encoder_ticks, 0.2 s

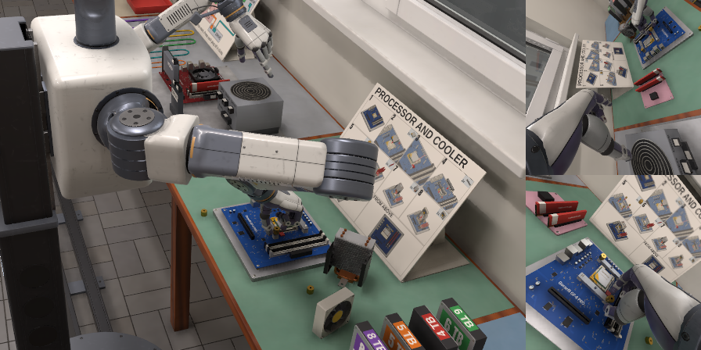R joints 95 35 -131 133 -156 69 -68, 410 -105 50, 0 -1 -100, 98 18 0, 11, tips 15 28 124, 15 66 125, 6 43 74, -10 40 66, -21 39 59. L joints 32 51 -4 112 79 -91 -47, 519 319 242, 32 12 -94, -34 94 0, 65, tips 15 7 124, 15 -101 125, 6 -44 74, -10 -40 66, -21 -39 60. Torso joints 662. Camera -167 -1168 1008, 37 74 -56, 92 -39 8
3128,2441,553,3563,276,2831,1270,11,15,28,124,15,66,125,6,43,74,-10,40,66,-21,39,59,2409,2629,2006,3317,2943,1016,1518,65,15,7,124,15,-101,125,6,-44,74,-10,-40,66,-21,-39,60,662

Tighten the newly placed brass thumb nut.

3127,2442,553,3562,276,2830,1272,11,15,28,124,15,66,126,6,43,74,-10,40,66,-21,39,59,2410,2629,2005,3316,2943,1016,1518,64,15,7,124,15,-101,125,6,-44,74,-10,-40,66,-21,-39,60,662
